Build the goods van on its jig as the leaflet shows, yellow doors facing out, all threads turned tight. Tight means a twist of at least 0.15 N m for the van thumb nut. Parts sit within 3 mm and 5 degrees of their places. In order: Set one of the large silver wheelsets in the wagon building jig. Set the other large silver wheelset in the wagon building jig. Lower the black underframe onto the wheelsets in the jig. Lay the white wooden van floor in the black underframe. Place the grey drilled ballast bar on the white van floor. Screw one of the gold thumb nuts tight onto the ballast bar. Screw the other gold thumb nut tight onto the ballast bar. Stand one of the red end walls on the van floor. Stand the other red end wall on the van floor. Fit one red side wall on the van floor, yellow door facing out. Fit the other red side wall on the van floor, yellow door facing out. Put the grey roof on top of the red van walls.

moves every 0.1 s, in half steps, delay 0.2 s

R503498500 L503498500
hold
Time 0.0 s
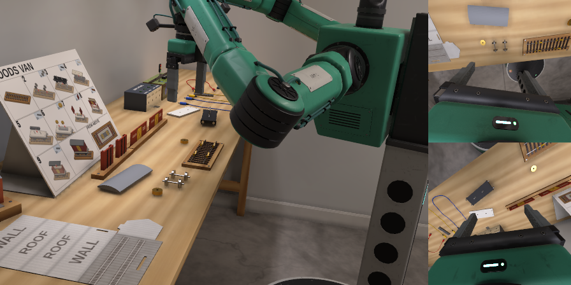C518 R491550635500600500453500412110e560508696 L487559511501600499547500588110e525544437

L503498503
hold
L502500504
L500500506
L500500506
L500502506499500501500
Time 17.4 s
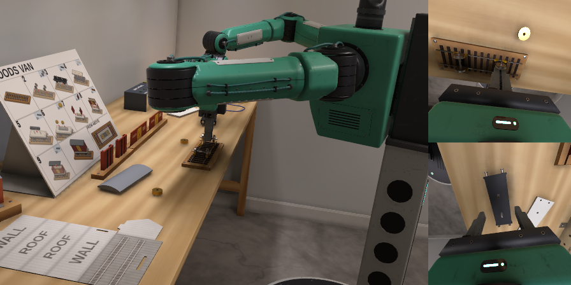C518 R504597659500600500400500503068e576528716 L503606577500600499520501598003e482547487

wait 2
L501502499
L501506499497500500500
hold
L501502501500498500500
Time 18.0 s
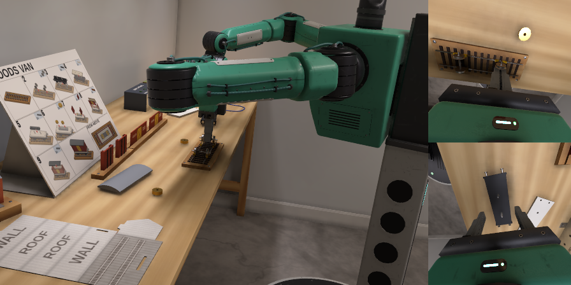C518 R504597659500600499400500503068e576528716 L503607577500600499520501598003e482547486

L501504501
L503508500
L501508499
L500504500
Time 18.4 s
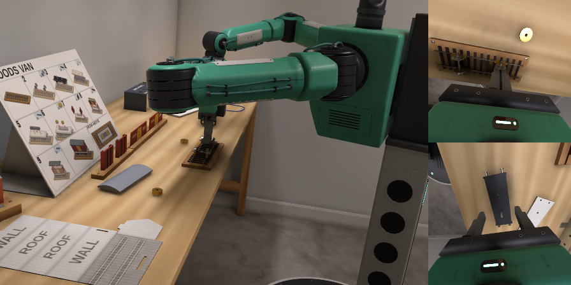C518 R504597659500600500400500503068e576528716 L503609577500600499519501598003e482548487

L501502501
L503498500
hold
hold
hold
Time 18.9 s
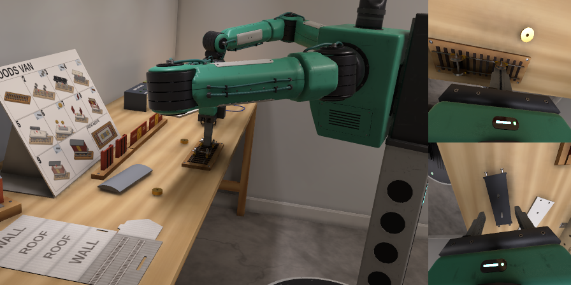C518 R504597659500600499400500503068e576528716 L503609576500600499519501598003e482549487

hold
hold
L501498501500500500512
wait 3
R503508500 L501484499500502500500
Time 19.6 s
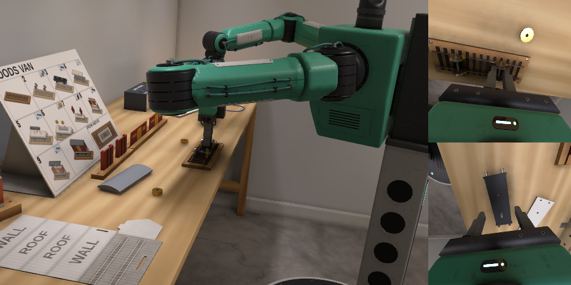C518 R504597659500600500400500503068e576528716 L503609577500600499519501598015e482549487

R501524499 L501460499500506500500
R501538499 L489446500501524501500
R503552500501500501500 L465444502501554501500
R503552500 L446450504500574500500
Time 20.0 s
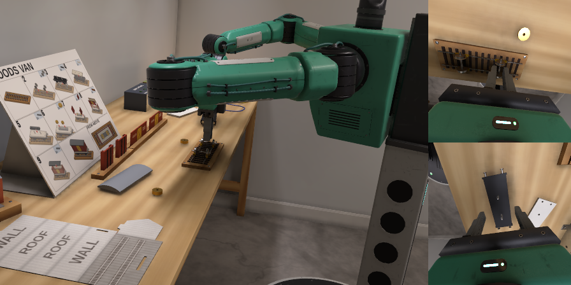C518 R504602659501600499400501503068e576530716 L501602577500600499528501596015e482546486

R501538499 L441464504499580501500
R500522500 L441476504500582503500e500486497
R503508500 L441480504501582501500e500486497
R504500498500500500478 L441482504501582501516
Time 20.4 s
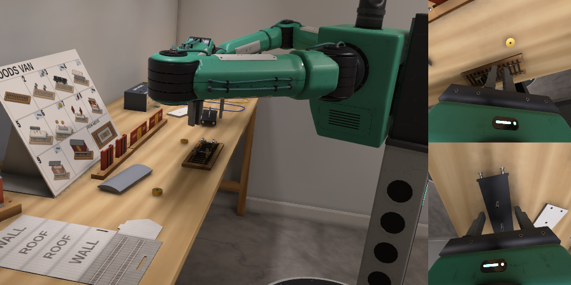C518 R504611659500600500400500503068e575535716 L488594577500600499577501564015e482542485

R503498500 L441482504501582501500
L439482506500580503500
L438482504500580503500
L438484504499576501500e493494513
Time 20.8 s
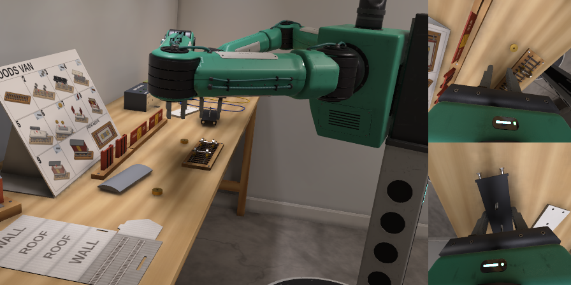C518 R504611659500600500400500503051e575535716 L474591578500600500600500507031e482540485

L441488504499568501500e495494517
L452494504501550501500e495496517
L470500502501530501500
L484502502500516503500
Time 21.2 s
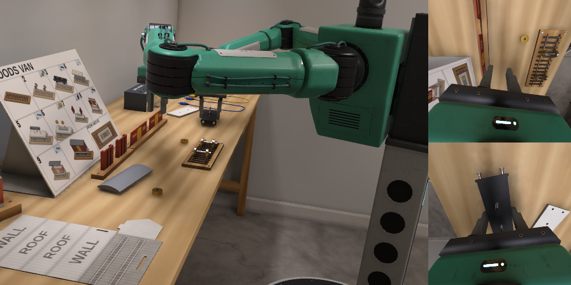C518 R504611659500600500400500503051e575535716 L461588579501600500591500458031e481539488

L494504500
hold
hold
hold
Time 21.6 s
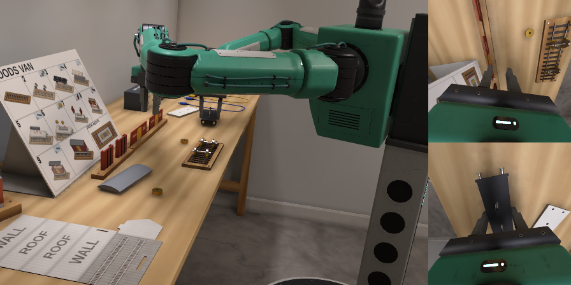C518 R504611659500600500400500503051e575535716 L459589579500600500588500452031e481540488

R501474484
R502450463499502501500
R500452431500504500500
R499466405500504500500e445476453
R498476390500504500500e438480443
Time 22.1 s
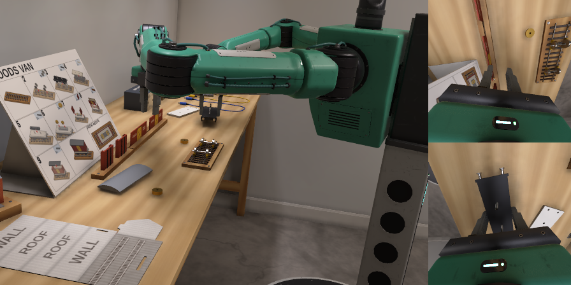C518 R504605653500600500400500505051e571532713 L459589579500600500588500452031e481540488

R498482390500506500500
R498486390500506500500 L501498501
R499486388499506501500
R499486388499504501500
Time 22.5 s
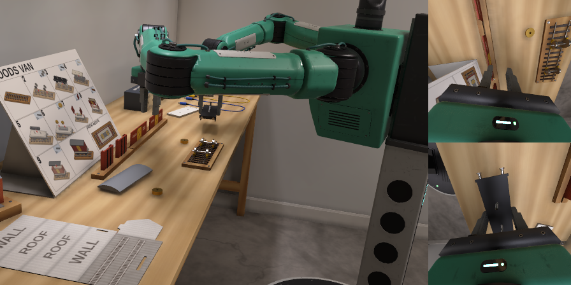C518 R503600629500600500400500508051e558528699 L458590579500600500588500452031e481540488

R499484388500504500500
R499484391500506500500
R499486391499506501500
R498486390499506501500
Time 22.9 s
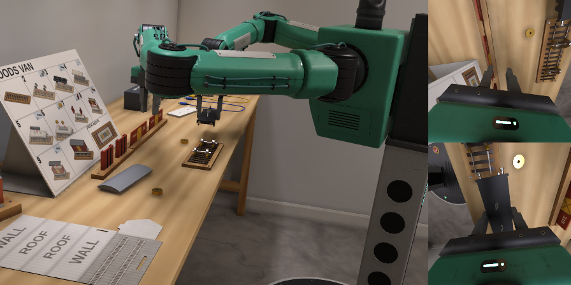C518 R503597604501600501401501512051e546527682 L458590579500600500588500452031e481540488

R499486391499506501500
R501492395
R501498407499502501500
R500510431500504500500
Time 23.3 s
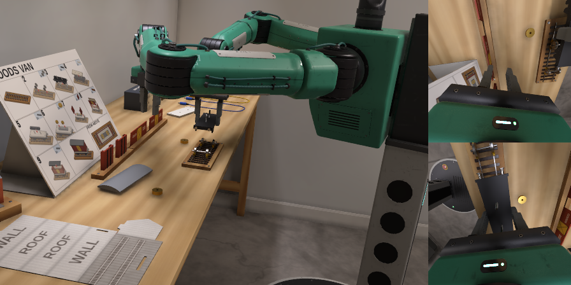C518 R502595579500600500401500517051e538527662 L458590579500600500588500452031e481540488

R500520456
R501520479
R503516494499500501500
R504510501
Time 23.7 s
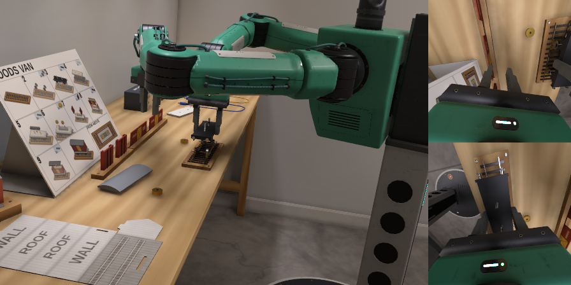C518 R502598565501600501402501518051e535529651 L458590579500600500588500452031e481540489

R503506503
hold
hold
hold
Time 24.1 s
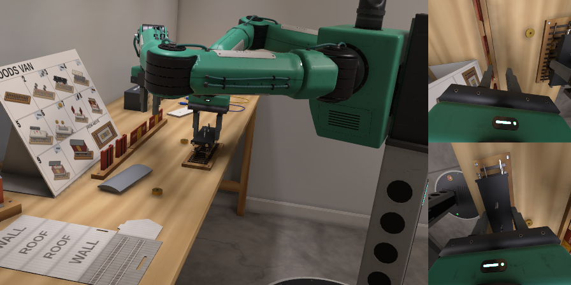C518 R502601565500600500402500519051e535531651 L458589579500600500588500452031e481540488

hold
R501500501
R500502500
R501504499
R503508500
R503510500
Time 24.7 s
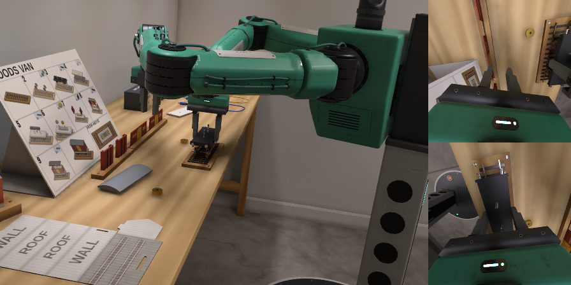C518 R501601565500600500402500519051e535531651 L458590579500600500588500452031e481540488

R503508500
R504508501
R503510503
R501508501
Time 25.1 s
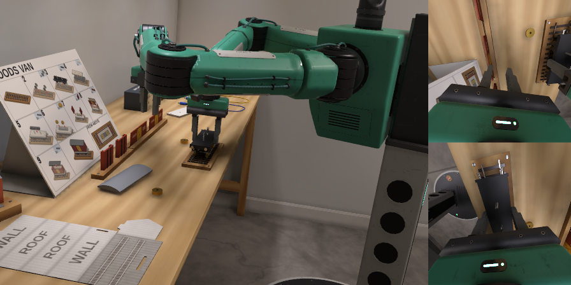C518 R501604565500600500402500519051e535532651 L458590579500600500588500452031e481540488

R503504500
R503504500
R503504500
hold
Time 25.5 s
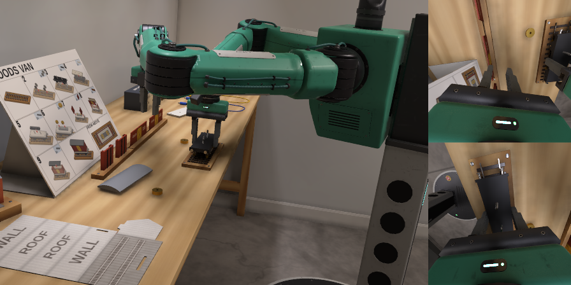C518 R501606565500600500402500519051e534533651 L458590579500600500588500452031e481540488

hold
R503498500
hold
hold
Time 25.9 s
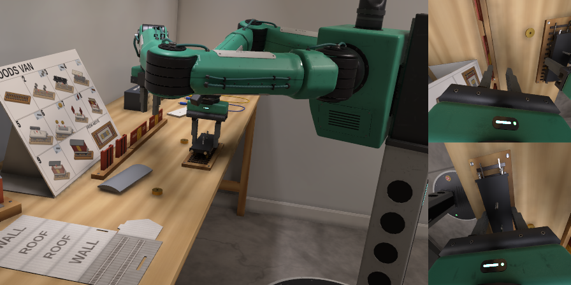C518 R501606565500600500402500519051e535533650 L458590579500600500588501452031e481540488

hold
R501498501500500500512
hold
hold
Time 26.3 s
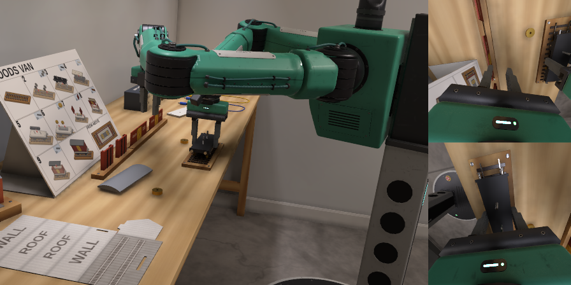C518 R501606565500600500402500519061e534533650 L458590579500600500588500452031e481540488

hold
R504490501
R504470501
R503448514500502500500
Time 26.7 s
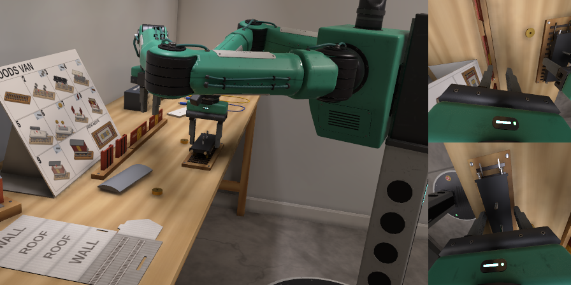C518 R501605565500600500402500519063e535533651 L458590579500600500588500452031e481540488

R502432544500510500500
R502436576500516500500
R501460600500520500500
R500484613500520500500
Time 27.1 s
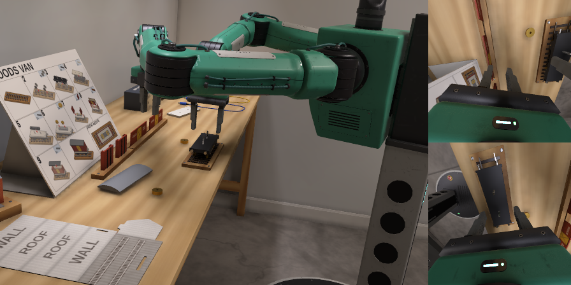C518 R501593574500600500403500525063e537526660 L458589579500600500588501452031e481540488

R501494617500520500500
R503498616500522500472
R501498617500524500500
R500498616501522499500
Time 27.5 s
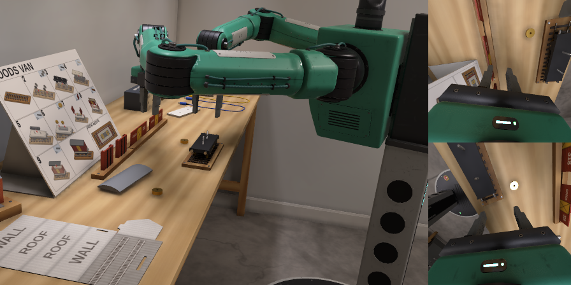C518 R500591600500600499409500541054e546524681 L458590579500600500588500452031e481540488

R501498617501524499500
R501498617500524500500 L505500513500500500540
R500498616500524500500 L512502542500500500540
R501500617500526500500e555500558 L519506573500500500540
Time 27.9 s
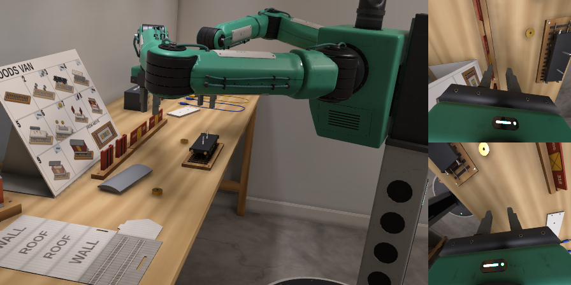C518 R500591626500600499418501557035e558525698 L459590580500600500588500452034e480540489

R500500619500526500500e553500551 L522510596
R500498619501526501500e555500547 L524512608
R501498617501526501500 L525512613500502500500
R501496615500526500500 L526510611
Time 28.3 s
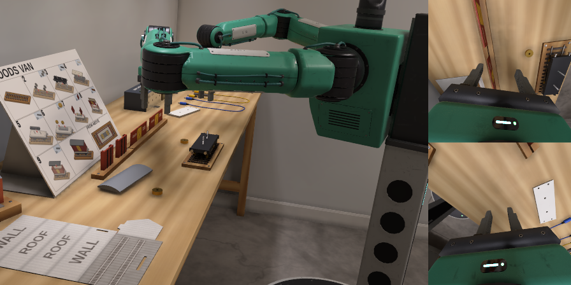C518 R499591652500600499431501572035e571525711 L462592600500600500588500452074e475541507

R501498615501526499500 L526510611e497502610
R501498615501526499500 L526512611500500500500e504502614
R501498615500526500500 L525512610e510506617
R501500615501526501500 L525514610e518510614
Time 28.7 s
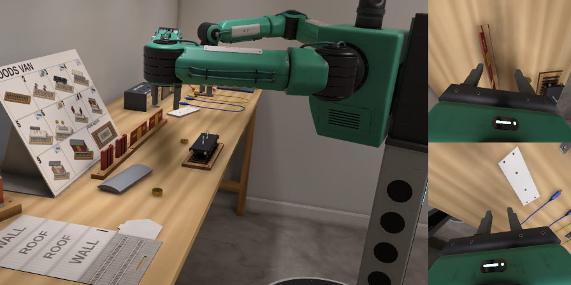C518 R498591678501600499447501585035e581525719 L467595625500600499587500451074e474542532

R498496615501524501500 L525510610501502501500e525506615
R498494615501524501500 L525510610
R501500612500524500500 L524514608
R500498613500524500500 L522512607500500500500
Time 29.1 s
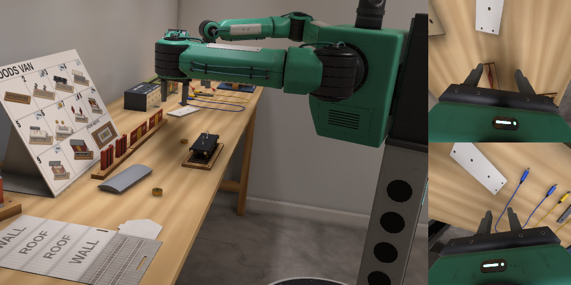C518 R497591704500600499464501593035e589527723 L473598650500600499587500451074e480543557

R500498613503524500500 L523512600
R498498612503524500500 L519512587
R500498610500522500500 L514514569e558504584
R498500609501520501500 L511514546e547502558
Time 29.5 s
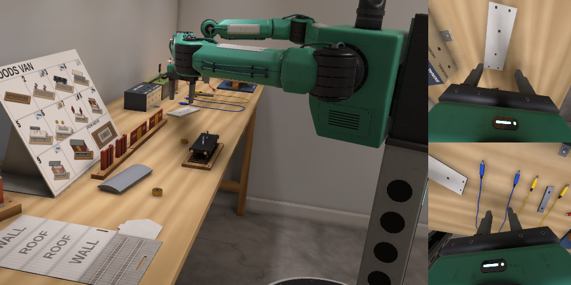C518 R496591731500600499482501598035e590530724 L477601673500600498587499451074e492545581

R497506608503520500500 L506510525501502501500
R498520595503518500500 L502508510
R497536572501514501500 L500506503
R501548548501512501500 L501504499
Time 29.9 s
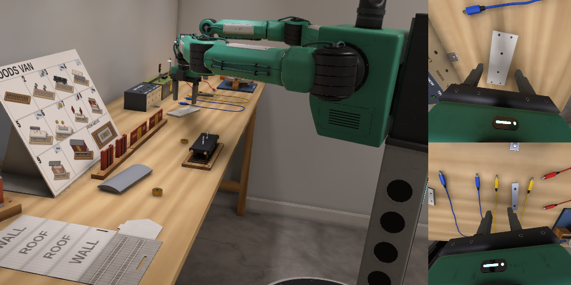C518 R496592753500600499496501600035e585532722 L479604681500600499587499450074e498545589

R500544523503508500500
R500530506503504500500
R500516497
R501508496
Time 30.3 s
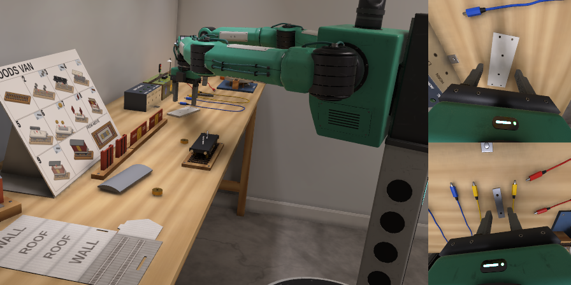C518 R495603763500600499504501600035e578539718 L479605681500600499586500450074e499546590

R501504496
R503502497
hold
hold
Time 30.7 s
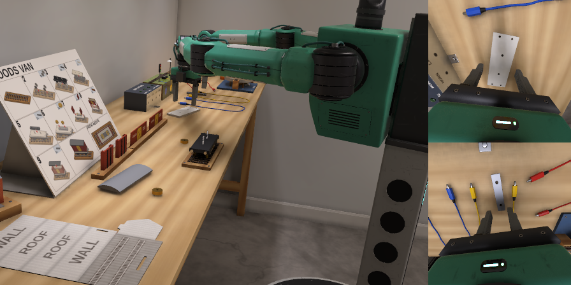C518 R495605763500600500504500600035e578540718 L479605681500600499587500450074e499546590

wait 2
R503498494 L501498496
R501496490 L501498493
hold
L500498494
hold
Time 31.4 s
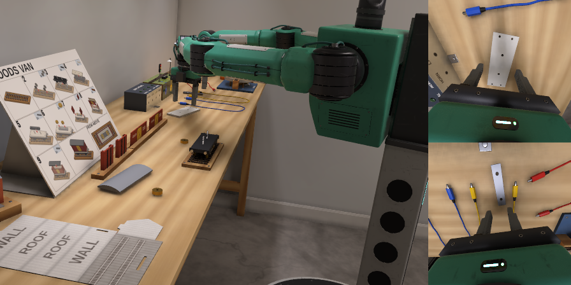C518 R495605762500600500504500600035e578540718 L479605681500600499587500450074e498546589

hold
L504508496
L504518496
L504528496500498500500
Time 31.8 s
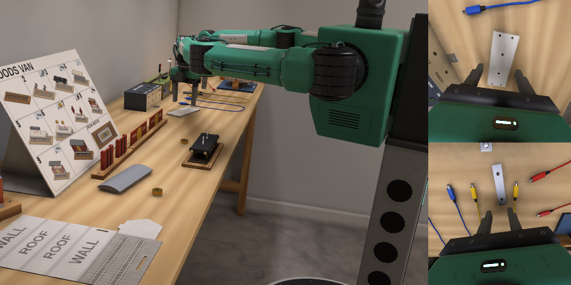C518 R495605762500600500504500600035e578540718 L479606681500600499587500450074e498546589

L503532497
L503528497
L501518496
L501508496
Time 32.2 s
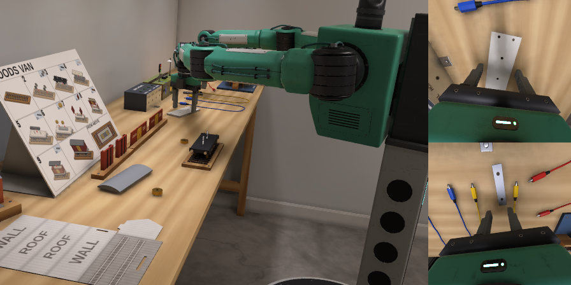C518 R495605762500600500504500600035e578540718 L479613681500600499587499451074e499550590

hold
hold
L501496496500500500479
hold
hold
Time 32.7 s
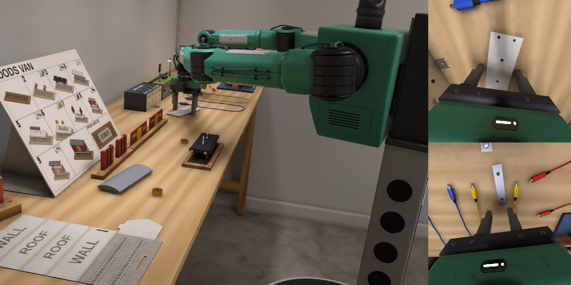C518 R495605762500600500504500600035e578540718 L479614681500600499587499451073e499551590

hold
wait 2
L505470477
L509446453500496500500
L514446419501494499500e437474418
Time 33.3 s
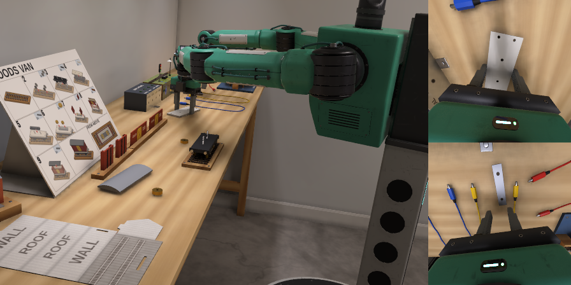C518 R495605762500600500504500600035e578540718 L480613680500600498587499451057e497550587

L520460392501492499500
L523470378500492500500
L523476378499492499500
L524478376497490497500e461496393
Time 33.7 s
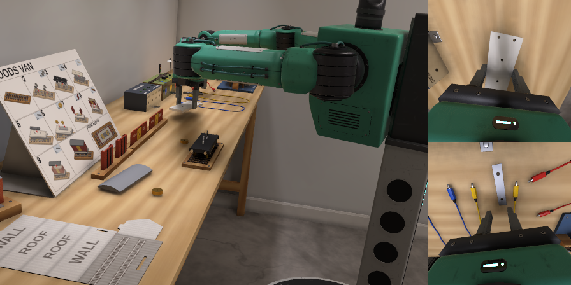C518 R495605762500600500504500600035e578540718 L483604662499600500589501455057e483546564

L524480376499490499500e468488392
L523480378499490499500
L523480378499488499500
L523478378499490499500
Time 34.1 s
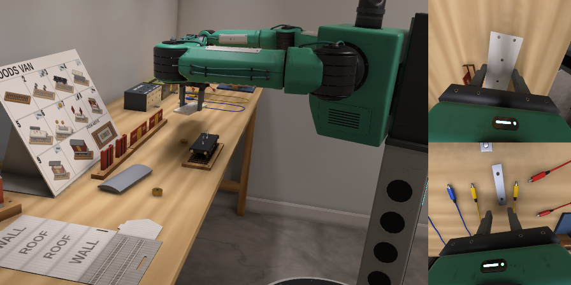C518 R495605762500600499504501600035e578540718 L488599635499600500592501462057e475544539

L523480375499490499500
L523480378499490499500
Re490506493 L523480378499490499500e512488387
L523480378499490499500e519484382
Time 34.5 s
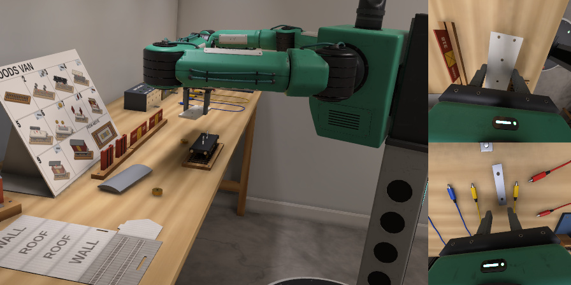C518 R495605762500600500504500600035e578540718 L493595609500600500595500470057e475543514

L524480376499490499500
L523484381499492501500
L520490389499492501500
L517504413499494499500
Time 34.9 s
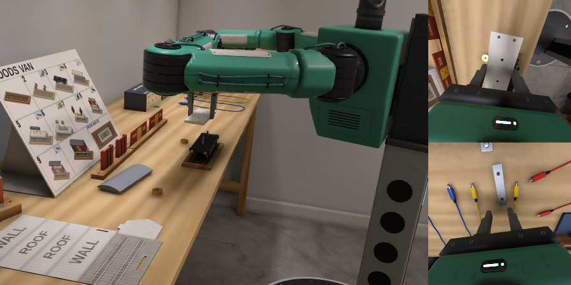C518 R495605762500600500504500600035e578540718 L497591582500600500597500477057e481540487

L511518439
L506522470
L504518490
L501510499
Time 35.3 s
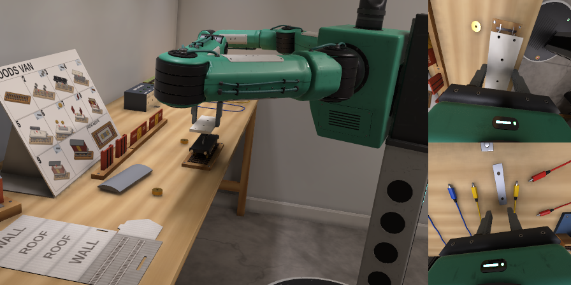C518 R495604762500600500504500600035e578540718 L500593565500600499598500480057e488542473

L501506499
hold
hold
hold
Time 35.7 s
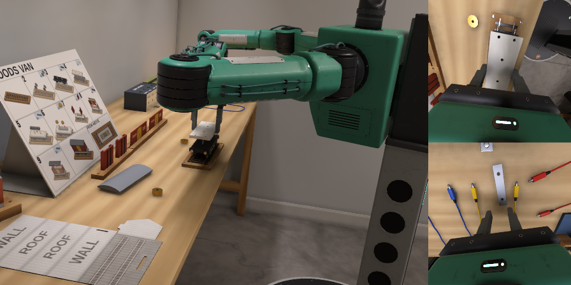C518 R495605762500600500504500600035e578540718 L500596565500600499598500480057e488543473

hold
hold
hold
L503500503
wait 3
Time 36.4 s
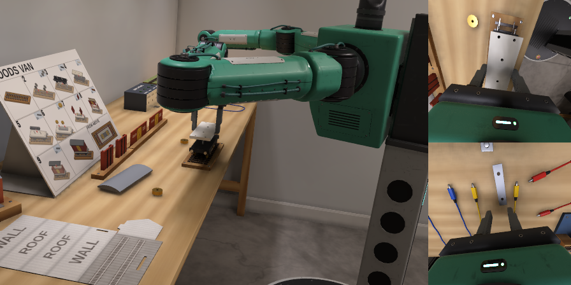C518 R495605762500600500504500600035e578540718 L501596565500600499598500480057e488543473

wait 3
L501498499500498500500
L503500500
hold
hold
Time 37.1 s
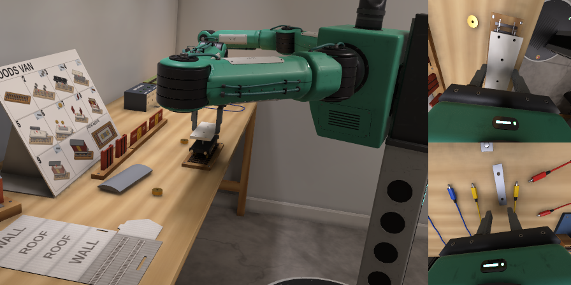C518 R495605762500600500504500600035e578540718 L501596565500600499598499481057e488543473

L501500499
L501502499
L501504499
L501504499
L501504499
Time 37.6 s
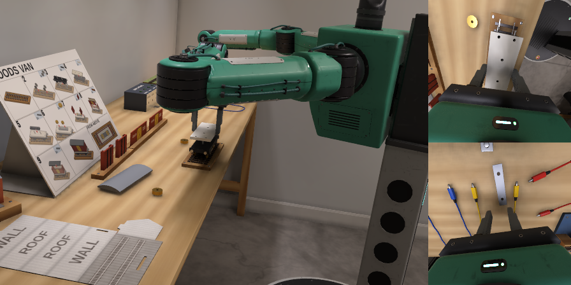C518 R495605762500600500504500600035e578540718 L501597565500600499598499481057e488543473

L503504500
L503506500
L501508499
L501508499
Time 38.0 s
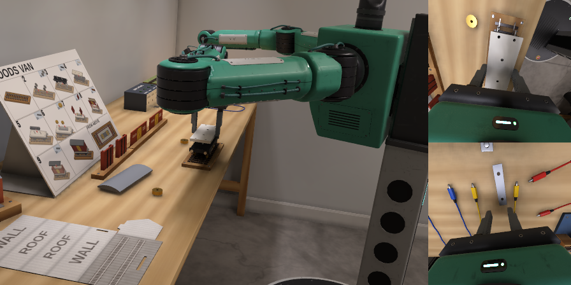C518 R495605762500600500504500600035e578540718 L501598565500600499598499481057e488544473

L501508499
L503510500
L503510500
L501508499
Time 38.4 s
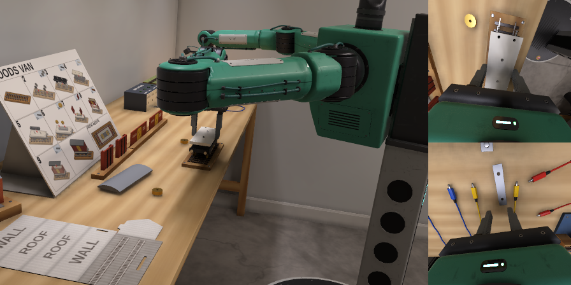C518 R495605762500600500504500600035e578540718 L501600565500600499598499481057e488545473

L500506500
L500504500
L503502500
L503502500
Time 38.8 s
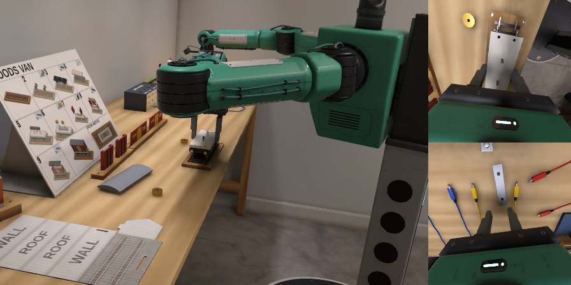C518 R495605762500600500504500600035e578540718 L501602565500600499598499481057e488546473

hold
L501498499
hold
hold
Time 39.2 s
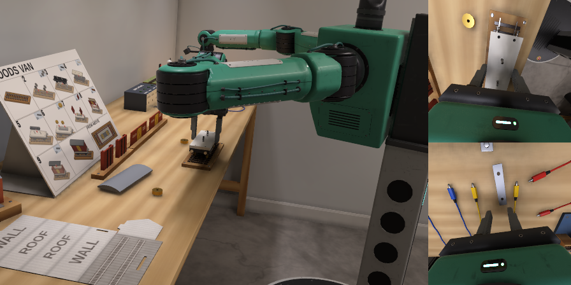C518 R495605762500600500504500600035e578540718 L501603566500600499598499481057e488546474

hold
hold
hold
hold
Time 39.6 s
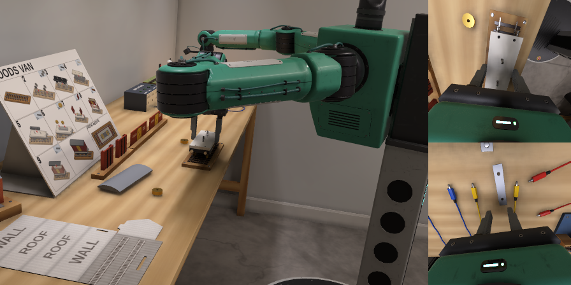C518 R495605762500600500504500600035e578540718 L501603565500600499598499481057e488546473

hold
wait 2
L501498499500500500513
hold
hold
